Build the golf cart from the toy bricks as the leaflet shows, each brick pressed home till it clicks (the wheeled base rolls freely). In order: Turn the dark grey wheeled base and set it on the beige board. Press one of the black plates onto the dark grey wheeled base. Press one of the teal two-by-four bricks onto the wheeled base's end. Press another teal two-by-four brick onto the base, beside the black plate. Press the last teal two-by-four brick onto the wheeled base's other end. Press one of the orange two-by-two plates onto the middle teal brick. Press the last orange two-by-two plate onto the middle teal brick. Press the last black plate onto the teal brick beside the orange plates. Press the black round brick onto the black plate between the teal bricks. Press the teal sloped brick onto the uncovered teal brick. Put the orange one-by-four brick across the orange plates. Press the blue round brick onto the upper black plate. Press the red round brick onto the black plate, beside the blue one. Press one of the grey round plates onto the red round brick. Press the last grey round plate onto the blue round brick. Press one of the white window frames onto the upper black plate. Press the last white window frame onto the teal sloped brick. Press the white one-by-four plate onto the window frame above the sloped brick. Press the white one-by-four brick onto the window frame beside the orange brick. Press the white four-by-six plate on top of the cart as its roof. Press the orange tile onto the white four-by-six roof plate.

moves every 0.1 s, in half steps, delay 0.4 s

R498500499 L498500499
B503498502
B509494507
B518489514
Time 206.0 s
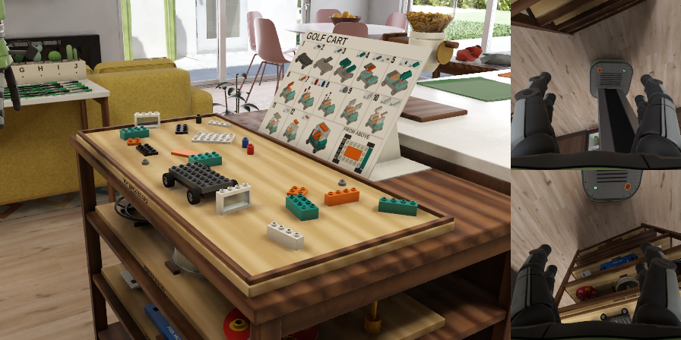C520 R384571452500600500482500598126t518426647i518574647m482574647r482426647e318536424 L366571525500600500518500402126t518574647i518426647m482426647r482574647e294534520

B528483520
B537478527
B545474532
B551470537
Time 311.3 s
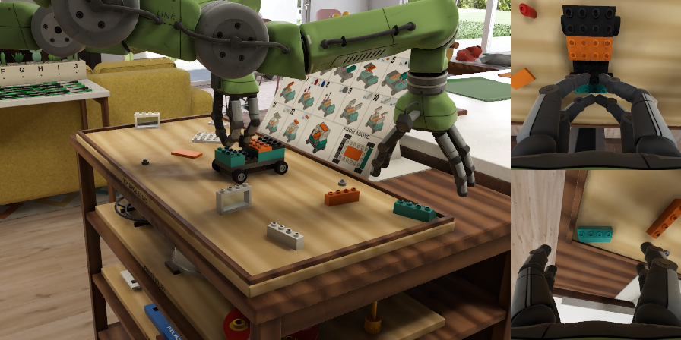C520 R567581468509599513419500559126t518426647i518574646m482574646r482426646e486522439 L487578508500600500554500416008t519510645i518485646m482491645r482508645e410526505

Lm500487500r500513500
hold
hold
hold
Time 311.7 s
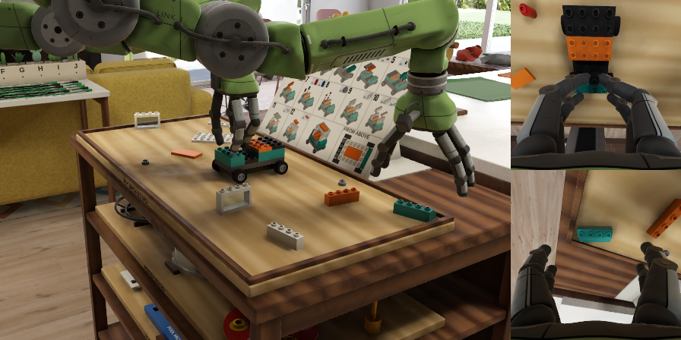C520 R567581468509599513419500559126t518426647i518574646m482574646r482426646e486522439 L487578508500600500554500416008t519510645i518485646m482470650r482529650e410526505

hold
hold
R497504500t500506500i500494500m500494500r500506500 L499506501
R497512497500502500500t500511500i500488500m500488500r500512500 L500512503500498500500
R497520497500504500500t500511500i500488500m500488500r500512500 L499514501
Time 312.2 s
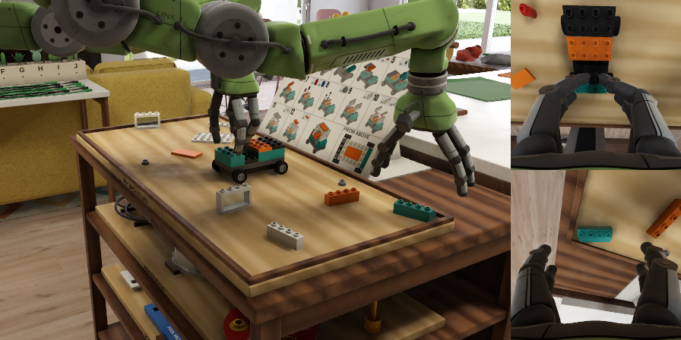C520 R567581468509599513419500559126t518426647i518574646m482574646r482426646e486522439 L487578508500600500554500416008t519510645i518485646m482460650r482540650e410526505

R497522497501506499500t500509500i500489500m500489500r500511500 L497514500
R496518499501506499500t500507500i500495500m500496500r500504500 L494510497
R497512497t500504500i500499500m500499500r500501500 L491506498m500488498r500512498
R496506499500502500500t500503501i500487501m500487501r500513501 L491508498
R497504500t500496500i500498500m500498500r500502500 Lm500488498r500512498
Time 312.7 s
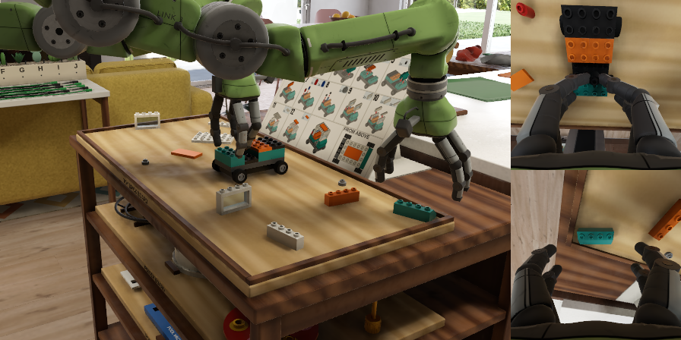C520 R567584467509599512420500560109t518437647i518562647m482562647r482438647e486523439 L488580508500600500555500416008t519510645i518485646m482459650r482540650e411527505

R497500500t500501500 L497502500m500488497r500510497
Rt500501499 Lm500493498
L496502499m500496499
L496502496
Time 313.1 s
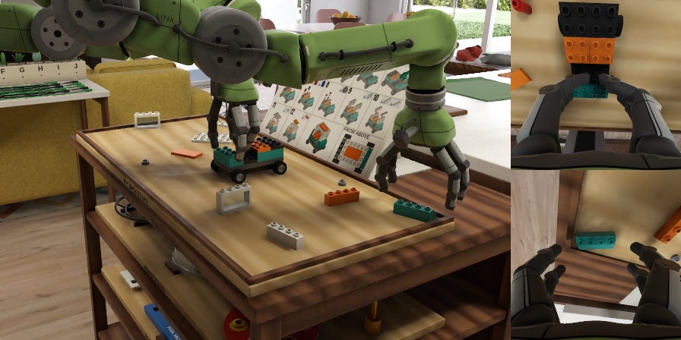C520 R567587467510599513422500562099t518442647i518557647m482558647r482442647e486524439 L487582508500600500555501416008t519510645i518485646m482451649r482547649e410527505

Ri500501500 L494502500
L493502505
hold
L497504500
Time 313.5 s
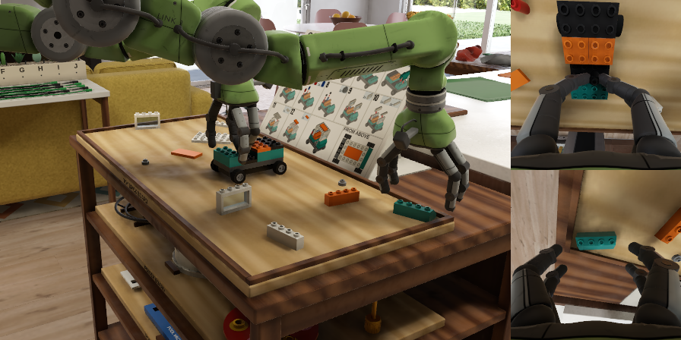C520 R567587467510599513422500562097t518443647i518556647m482557647r482443647e486524439 L487582508500600500555500416008t519510645i518485646m482442647r482556647e410528505

L497506500
L496510499
L496514499
L494514500
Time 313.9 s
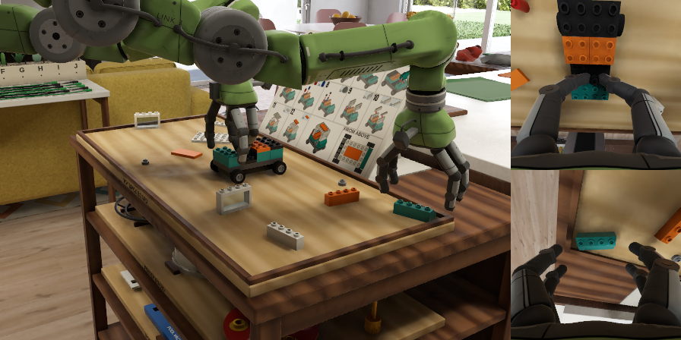C520 R567587467510599513422500562097t518443647i518557647m482557647r482443647e486524439 L487583508500600500555500416008t519510645i518485646m482442647r482557646e410528505

L494514500
hold
hold
hold
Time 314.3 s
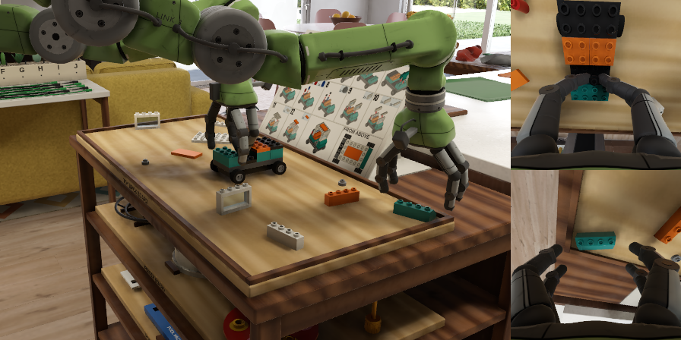C520 R567587467510599513422500562097t518443647i518557647m482557647r482443647e486524439 L487583508501600501555500416008t519509645i518485646m482442647r482557646e409529505

hold
R499498501
hold
R499498501
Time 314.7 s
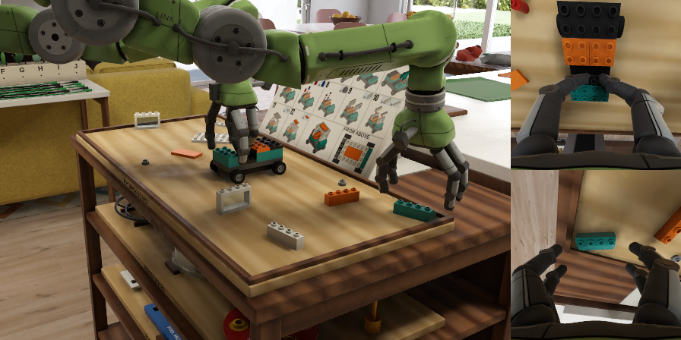C520 R567587467510599513422500562097t518443647i518557647m482557647r482443647e486524439 L487583508501600501555500416008t518509645i518485646m482442647r482557646e409529505

hold
hold
L496506499
L496498499
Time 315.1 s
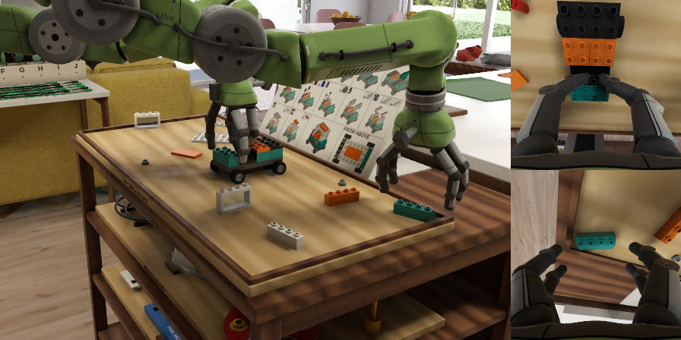C520 R567587467510599513422500563097t518443647i518557647m482557647r482443647e486524439 L487583508501600501555500416008t518509645i518485646m482442647r482557646e409529505

L497494500
L497488500
hold
hold
hold
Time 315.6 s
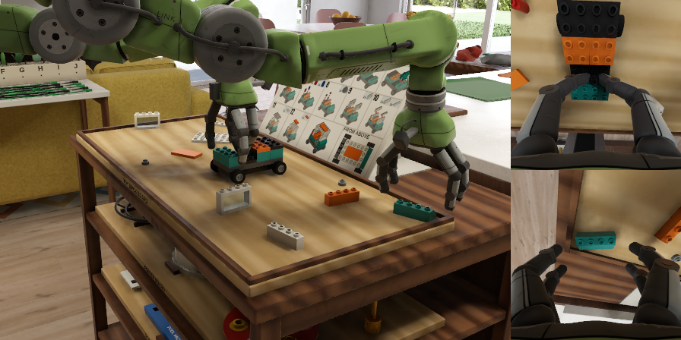C520 R567587467510599513422500562097t518443647i518557647m482557647r482443647e486524439 L487583508501600501555500416008t518510645i518485646m482442647r482557646e410528505

hold
hold
hold
hold
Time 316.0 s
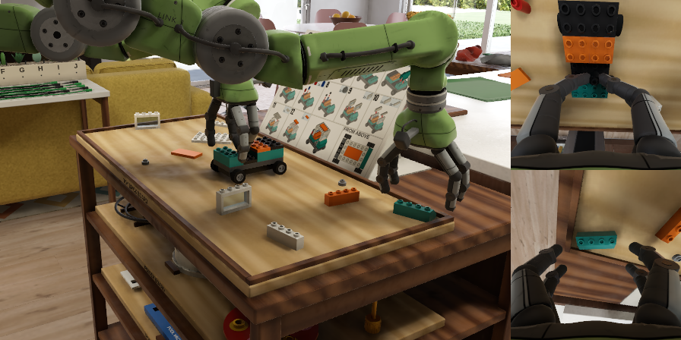C520 R567587467510599513422500562097t518443647i518557647m482557647r482443647e486524439 L487581508500600500555500416008t519510645i518485646m482442647r482557646e410528505

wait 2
L496500499
L496502499
L494502500
L494502500
hold
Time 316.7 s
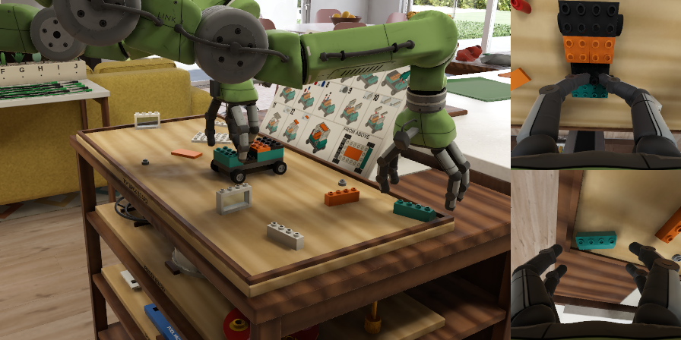C520 R567587467510599513422500562097t518443647i518557647m482557647r482443647e486524439 L487581508500600500555500416008t519510645i518485646m482442647r482557646e410528505

L496500499
L497502497
L497504497
L496502502
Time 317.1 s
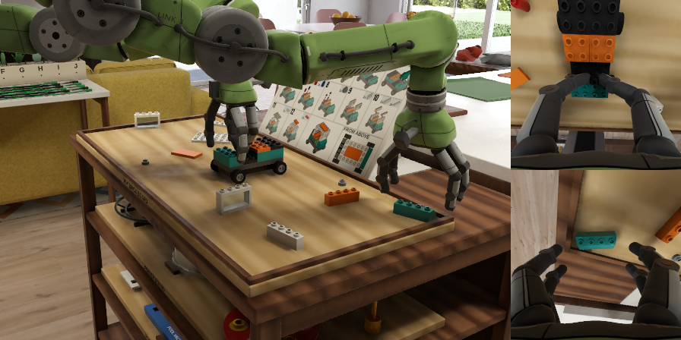C520 R567587467510599513422500562097t518443647i518557647m482557647r482443647e486524439 L486582508500600500555500416008t519510645i518485646m482442647r482557646e409528505

L493502505
L494504503
L497504500
L497506500
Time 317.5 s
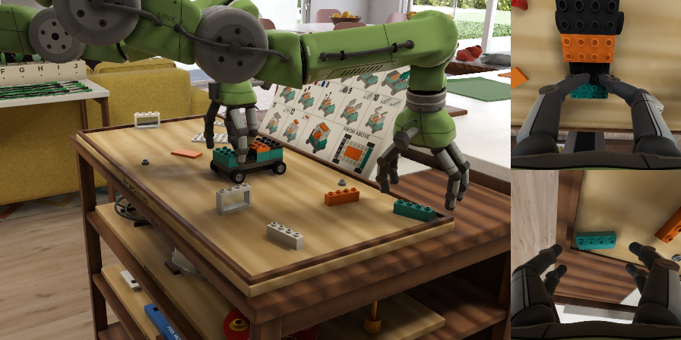C520 R567587467510599513422500562097t518443647i518557647m482557647r482443647e486524439 L486583507500600500555500416008t519510645i518485646m482442647r482557646e409528505

L497510500
L496510499
L494510500
hold
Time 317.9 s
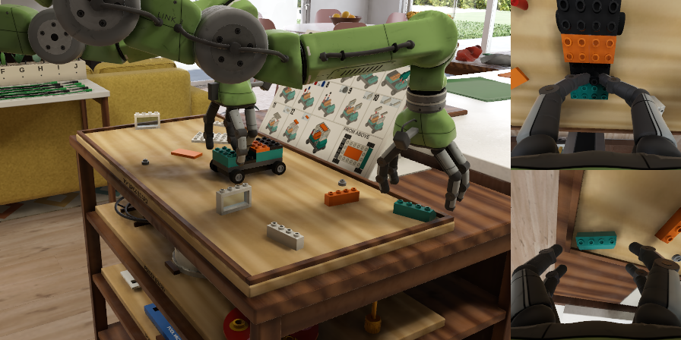C520 R567587467510599513422500563097t518443647i518557647m482557647r482443647e486524439 L486583507500600500555500416008t519510645i518485646m482442647r482557646e409529505

hold
L497502500
L497496500
L499496501
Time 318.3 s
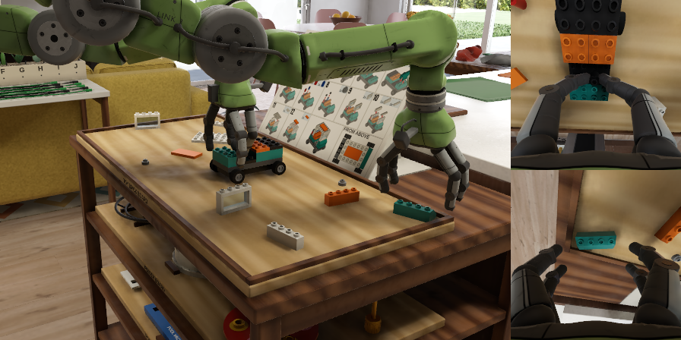C520 R567587467510599513422500562097t518443647i518557647m482557647r482443647e486524439 L486584507501600501555500416008t519510645i518485646m482442647r482557646e409529505

L497496500
hold
hold
L497496500
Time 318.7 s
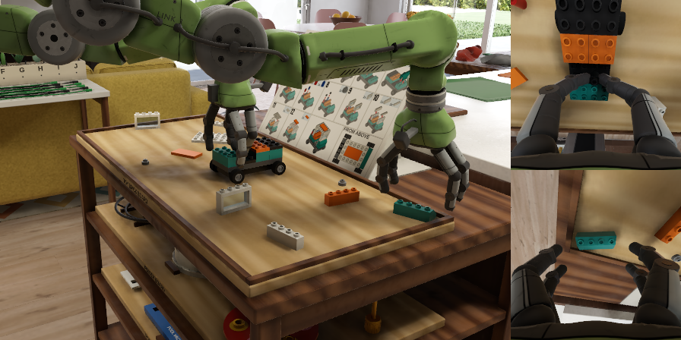C520 R567587467510599513422500563097t518443647i518557647m482557647r482443647e486524439 L486584507500600501555500416008t519510645i518485646m482442647r482557646e409529505

hold
Lt500497497i500515493m500501500
Lt500514499i500493499
Lt500511497i500493498
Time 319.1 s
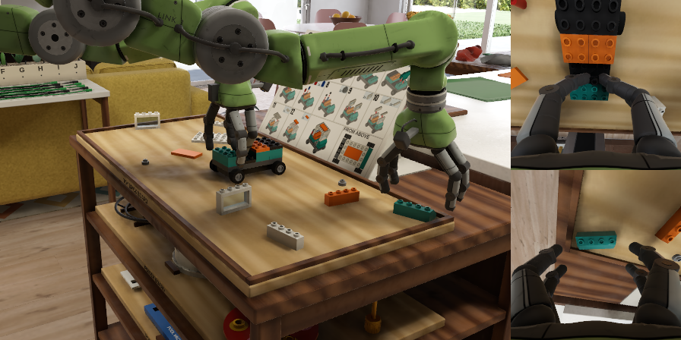C520 R567587467510599513422500562097t518443647i518557647m482557647r482443647e486524439 L486583507500600500555500416008t519510645i518485646m482442647r482557646e409529505

Lt500511496i500493498
Lt500513500i500488501
Lt500508503i500489502
Lt500504504i500491503
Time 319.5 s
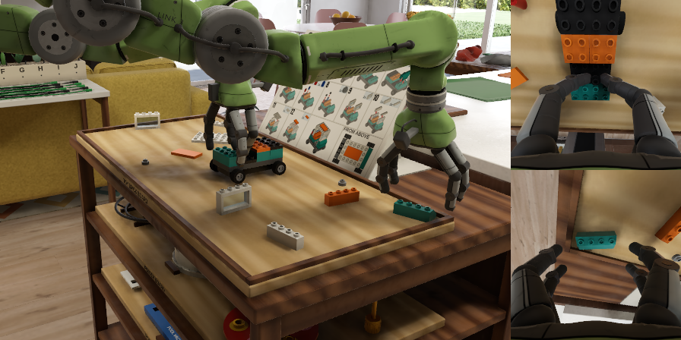C520 R567587467510599513422500562097t518443647i518557647m482557647r482443647e486524439 L486583507500600500555500416012t519514645i518487645m482442647r482557646e409529505

Li500496502
hold
hold
R494506500t500501500i500499500m500499500 L498482509500496500500
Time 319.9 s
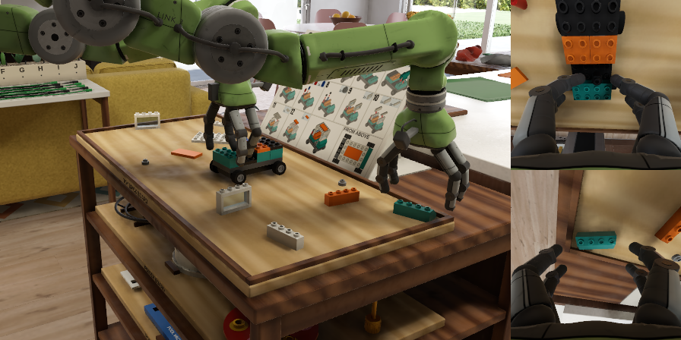C520 R567587467510599513422500562097t518443647i518557647m482557647r482443647e486524439 L486583507500600500555500416042t519530645i518473645m482442647r482557646e409529505

R494514500t500507500i500494500m500494500r500506500 L501466520500484500500
R494518500t500512500i500488500m500489500r500511500 L506466544500454500500
R497514500i500488500m500489500r500511500 L510478563500424500500
R497512500t500507500i500488500m500489500r500511500 L512488570500408500500
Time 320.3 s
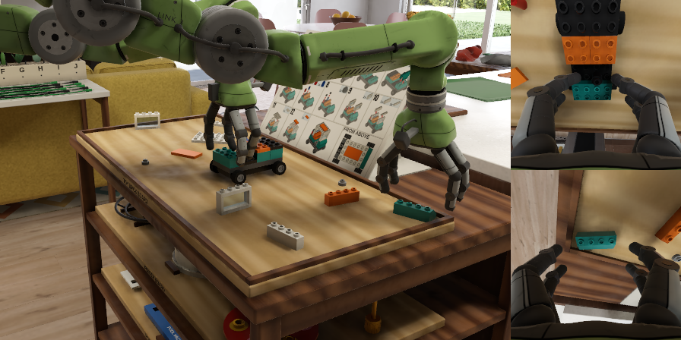C520 R567587467510599513422500562097t518443647i518557647m482557647r482443647e486524439 L486583507500600500555500417043t519529646i518470647m482442647r482557646e409529505

R497506500t500504500i500488500m500488500r500511500 L510494566500404500500
Rt500503500i500495500m500489500r500511500 L507498561500404500500
R494502500t500505500i500495500m500495500r500505500 L505498556501404499500
Rt500508500i500497500m500496500r500504500 L505498554501402499500
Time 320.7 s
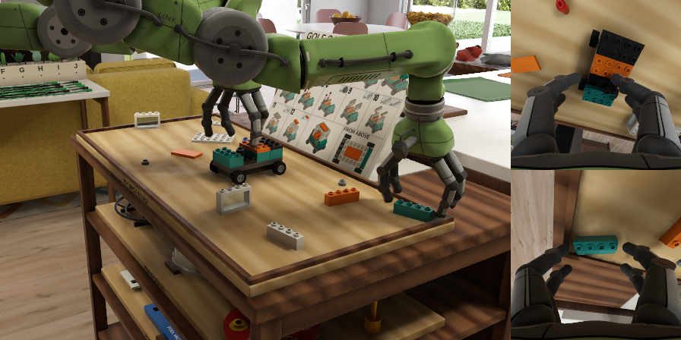C520 R567591467510599513422500562075t518454647i518546647m482547647r482453647e486524439 L488577517500600500583500445043t519529646i518470647m482442647r482557646e412526508

Rt500505500 L508498553500402500500
Rt500505500 L508498556500404500500
Rt500502499i500495499m500496499r500504499 L508498556500404500500
R489500500t500506499i500489498m500491498r500509498 L508498556501404499500
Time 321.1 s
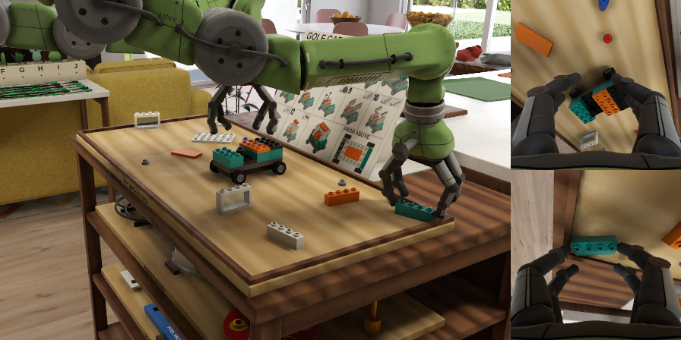C520 R567592467510599512422500563063t518458647i518537647m482537647r482463647e486524439 L491577531500600500598500522043t519529646i518470647m482442647r482557646e416528515

R480498498t500510499i500484497m500486497r500514497 L507498561501402499500
R471496496i500486498m500489498 L509500568500404500500
R464498494t500513499i500485498m500491499r500509499 L510504569500412500500
R459498495t500511499i500487498m500498500r500503500 L507512555501436499500
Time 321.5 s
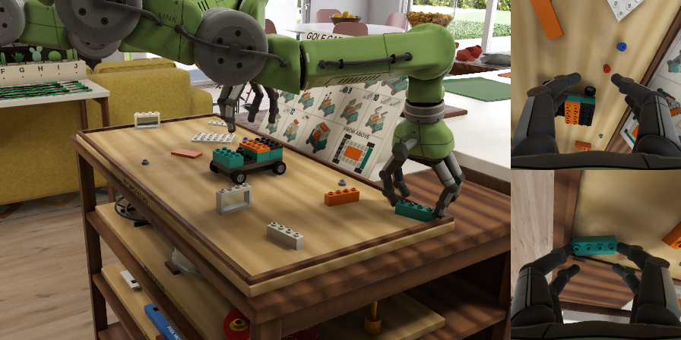C520 R567592467510599512422500562060t518459646i518536646m482532646r482467646e486525439 L493577543500600500560501580043t519529646i518470647m482442647r482557646e420529521

R456498495t500508499i500489499m500503501r500497501 L502520537501464499500
R462500495t500505500i500491499m500506502r500494502 L499514516501486499500
R474500495i500493499m500507501r500493501
R486500498t500504500i500494499m500506501r500494501
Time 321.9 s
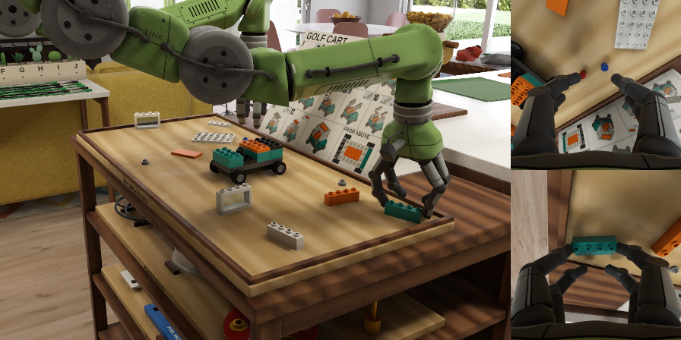C520 R561592466510599513422500563058t518461647i518536647m482520644r482479644e479533437 L496578557499600499502501600043t519529646i518470647m482442647r482557646e425527528

Rt500504500r500495501
Rt500503500i500495500m500503501 L497500500
Rt500505499i500493499m500499500r500501500
Rt500506499i500490499m500497499r500503499
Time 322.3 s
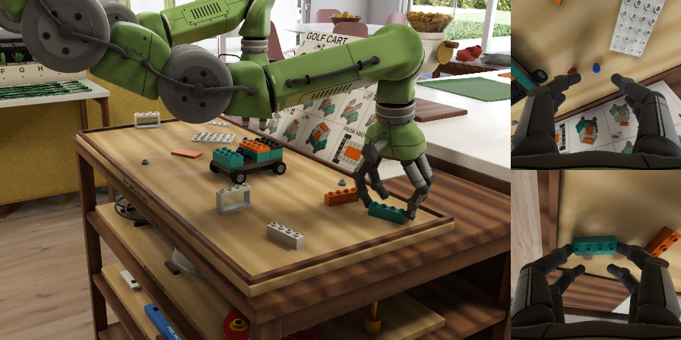C520 R555592465510599513422500563059t518461647i518536647m482526646r482474646e475537436 L496580559500600500496500600043t519529646i518470647m482442647r482557646e425527529

Rt500507499i500489498m500496499r500505499
Rt500503500i500495500m500499500r500501500 L497506500t500498500i500503500m500505500r500493500
R497500500499500501500t500500501i500501500m500502501r500498501 L497520500m500511500r500488500
R499502501496500502500t500499500m500504501r500495501 L497530500m500512500r500487500
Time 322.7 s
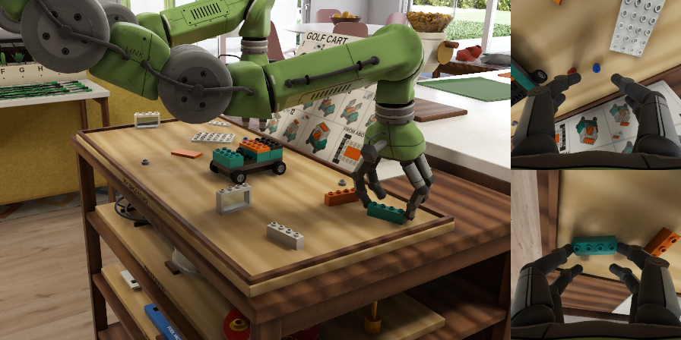C520 R555592465510599513422500562060t518461647i518536647m482529646r482471646e475537436 L496581559500600500496500600043t519529646i518470647m482442647r482557646e425528529

R499502501493500505500t500498500i500502500m500505500r500495500 L497532500i500501500m500512500r500487500
R500502503490500507500t500498500i500502500m500504500r500495500 L497524500m500512500r500487500
R503502503489498509500t500497500i500503500m500504500r500496500 Lm500512500r500488500
R503502503489498509500t500492500i500508500m500513500r500487500 L497500500m500512500r500488500
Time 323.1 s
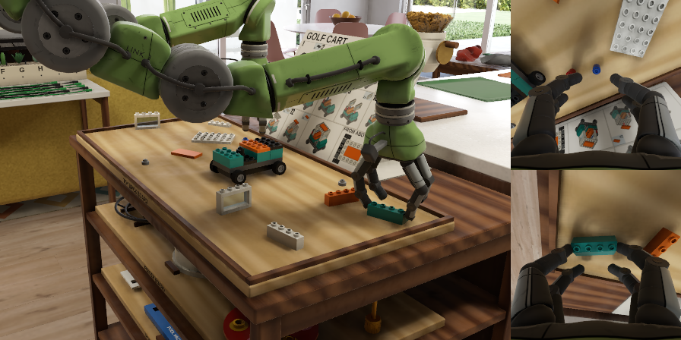C520 R555592465509599512422500562061t518460647i518537647m482527646r482472646e475537436 L496583559500600500496500600039t519528646i518473647m482449647r482549646e425528529

R501500501490500507500t500494500m500514501r500487501 Lm500512500r500494500
R499500501492500506500t500498500m500512500r500489500 Lm500505500r500495500
L496498499m500505500r500496500
Lt500498500i500504499m500503499
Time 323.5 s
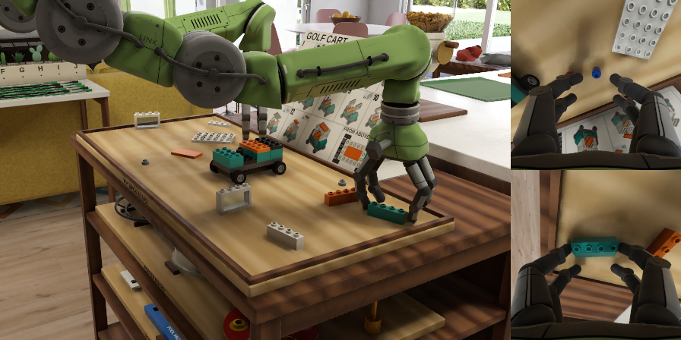C520 R556594466502600504421499562069t518456647i518541647m482534646r482465646e480530440 L496588559500600500496500600038t519527646i518473647m482464647r482533646e424530529

Lt500494499i500510498m500509498r500492498
Lt499500500i500501500m500502500r500499500
Lt500502501i500497501
Lt500503501m500497501
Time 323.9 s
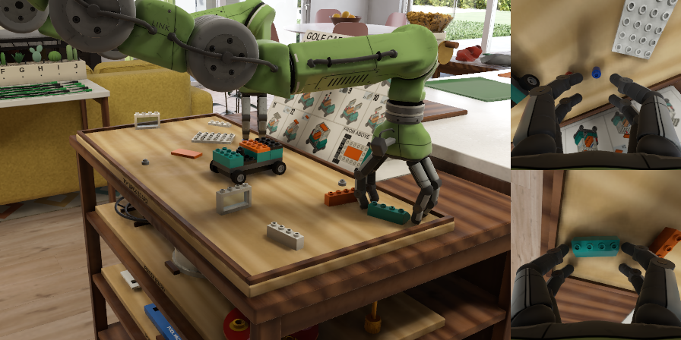C520 R556594466499600500421499562076t518453647i518546647m482545647r482455647e483527441 L496588559500600500496500600038t519527646i518473647m482471647r482529646e424530529

hold
hold
R496496499
hold
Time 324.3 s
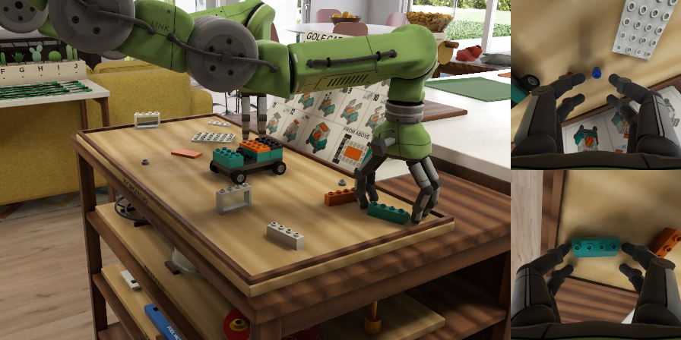C520 R556594466500600500421499562076t518453647i518546647m482546646r482454647e483527441 L496588559500600500496500600035t518527646i518475646m482474646r482526646e424530529

Re503488503 Le504498501
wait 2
R494500500t500503500i500498500m500497500r500503500 L496506502t500497500i500503500m500503500r500498500
Rt500508500i500492500m500491500r500509500 L496514502t500495500i500505500m500505500r500496500
Rt500512500i500488500m500488500r500512500 L496518502500498500500t500495500i500505500
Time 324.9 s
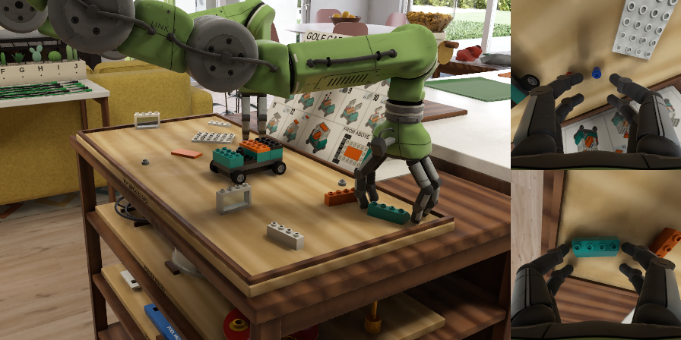C520 R556594466500600500421500562076t518453647i518546647m482546646r482454647e483526441 L496588559500600500496500600037t518527647i518474647m482473646r482527646e424530529

R496498499t500511500i500488500m500488500r500512500 L496516502t500495500i500505500m500505500r500496500
Rt500512500i500488500m500488500r500512500 L497514500t500495500i500505500m500505500r500496500
R496494499t500499499i500500499m500488500r500511500 L497512500t500495500i500505500m500505500r500496500
R494476500t500512497i500482496m500486497r500515497 Lt500495500i500505500m500505500r500496500
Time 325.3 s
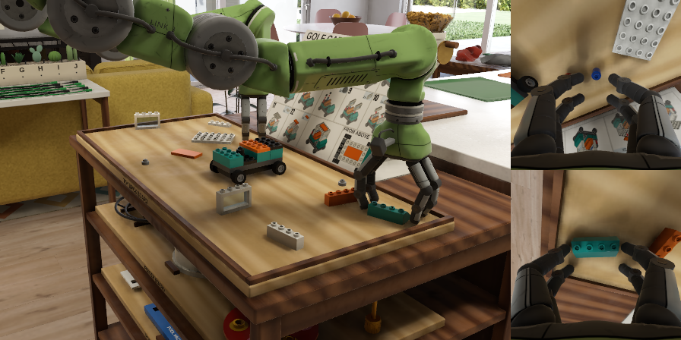C520 R556594466500600500421500562071t518456647i518544647m482543646r482457646e482527441 L496590559500600500496500600033t518524647i518476647m482475646r482525646e424531529

R489452503499496499500t500524492i500463488m500472489r500528489 Lt500495500i500505500m500505500r500496500
R467436516499476499500t500535488i500452481m500464481r500536481 L496498499t500495500i500505500m500505500r500496500
R440438529500452500500m500472485r500527485 Lt500495500i500506500m500505500r500496500
R418456542500428500500t501537487i500449479m500483492r500517492 Lt500500499i500501499m500505500r500496500
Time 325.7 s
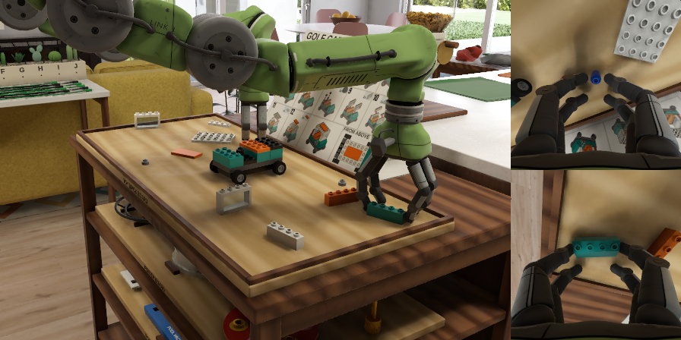C520 R556594466500600500421499562060t518463648i518539647m482529646r482471647e482527441 L496593559500600500495500600021t518518647i518481647m482481646r482521646e424531529

R406474549499410501500r500516493 Lt500500499i500500499m500505500r500496500
R405488551499400501500 Lm500505500r500496500
R409490549499396501500 L497496500m500505500r500496500
R411492546499392501500 L497486500m500505500r500496500
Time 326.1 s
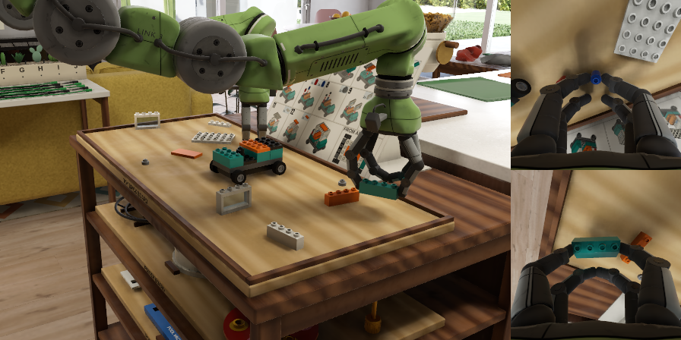C520 R550583469501600500412500547057t518465646i518537646m482505637r482495637e477528442 L496593559500600500495500600013t518514647i518485647m482486647r482516646e424531529

R413492545499392501500 L497474500m500504500r500496500
R414492543499392501500 L497470500r500496500
R414492543499394501500 L497472497r500495500
R414492543499394501500 L497480497r500495500
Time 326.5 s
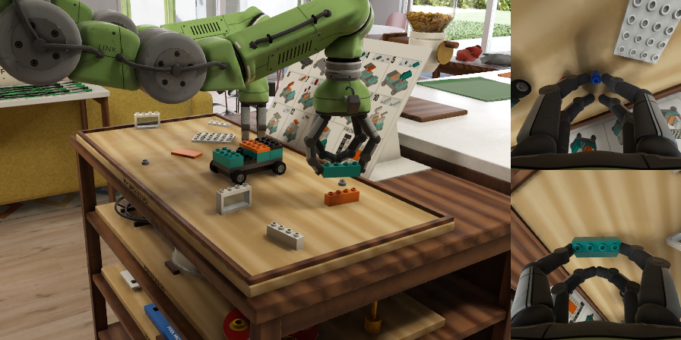C520 R531579479501600500402501480056t519465646i518537646m482505639r482495639e463532444 L496593559500600500495500600014t518515646i518484647m482492647r482512646e424531529

R413492545500394503500 Lt500489495i500517493m500517491r500485492
R409492546500396503500 Lt500478489i500532483m500532479r500470481
R406492549499400501500 Lt500471483i500541473m500541467r500461469
R407492548499412501500 Lm500540468
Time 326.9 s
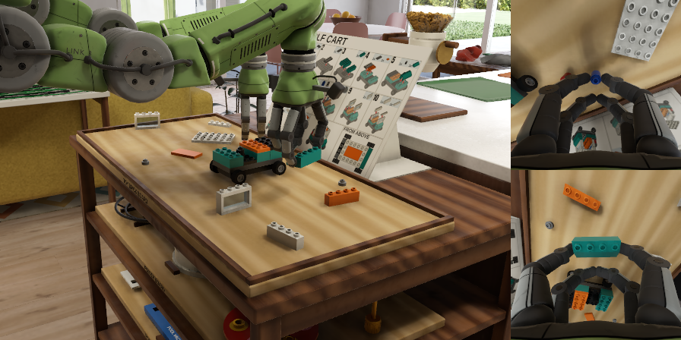C520 R513577488501600500445501416056t519465646i518537646m482505639r482495639e451532444 L496588559500600500495500600014t518515646i518484647m482494647r482508647e424530529

R411496543499426501500 Lr500462471
R432506533501452501500
R460514520501476501500
R482512508501490501500
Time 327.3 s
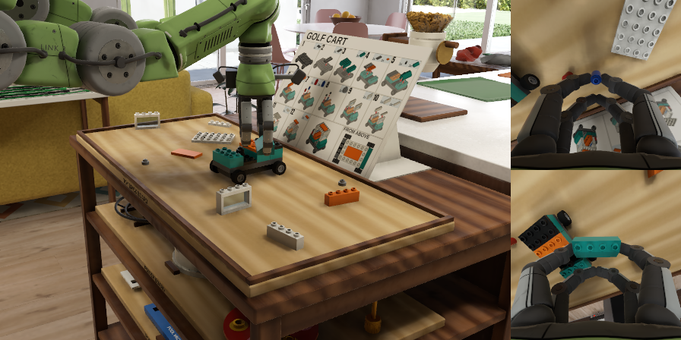C520 R495576498501600500518500402056t519465646i518537646m482505639r482495639e441530445 L496587559500600500495500600009t518512645i518487646m482496646r482506646e425530529

Ri501449479r500517490
Ri501449479
Ri502449479
Ri502449479
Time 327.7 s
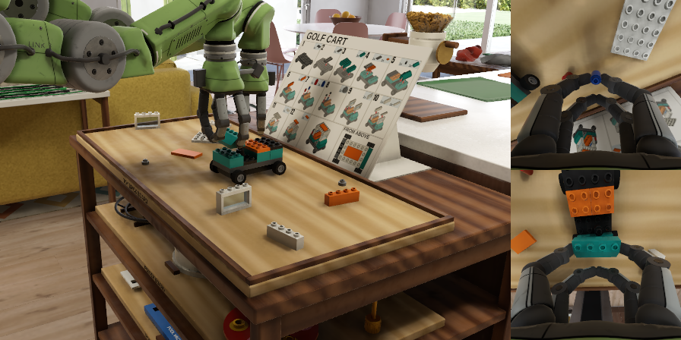C520 R480577506501600500555500416056t519465646i518537646m482505639r482495639e435530445 L496587559500600500495500600009t518512645i518487646m482496646r482506645e425530529

Ri502449479
Ri502449479
R500500497i502449479
Ri502449479
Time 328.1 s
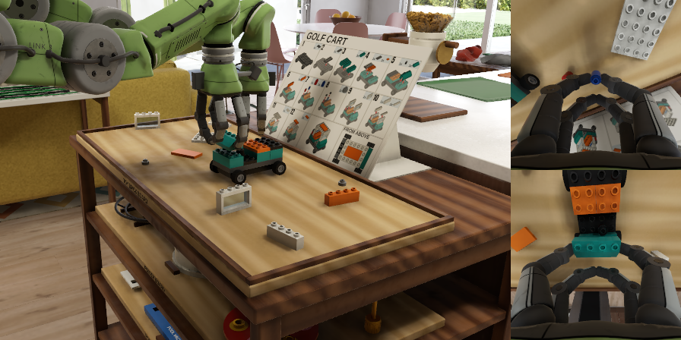C520 R480578506500600500555500416056t519465646i518537646m482505639r482495639e435530445 L496587559500600500495500600009t518512645i518487646m482496646r482506645e425530529

Ri502449479
R499498499i502449479
Ri502449479
Ri502449479
Ri503449479
Ri503449479
Ri503449479
Ri503449479
R497500497500498500500i503449479
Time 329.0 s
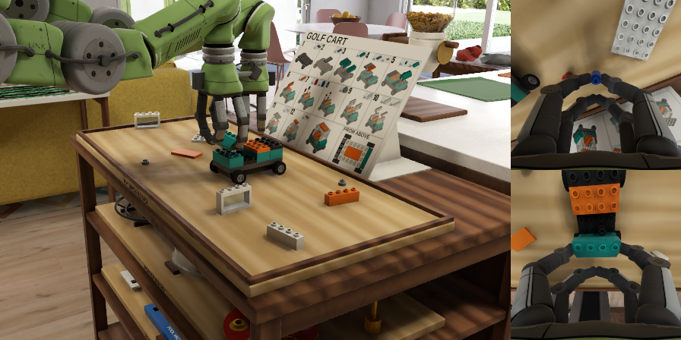C520 R480578506500600500555500416056t519465646i518537646m482505639r482495639e435530445 L496587559500600500495500600009t518512645i518487646m482496646r482506645e425530529

R497500494500492500500i503449479
R497504492500490500500i503449479
R497508494i503449479
R497510497i503449479
R499508499i503449479
R500506497i503449479
R503504497i504449479
